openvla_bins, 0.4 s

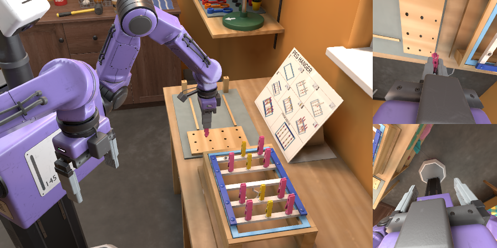R -179 103 676, 2 80 60, -51 53 -68, 94. L 72 -3 1249, 3 79 61, 14 60 -79, 13. Base. Camera 910, -2 -80 -60

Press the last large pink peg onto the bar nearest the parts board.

128 128 128 128 128 128 255 154 147 62 128 126 127 0 128 128 128
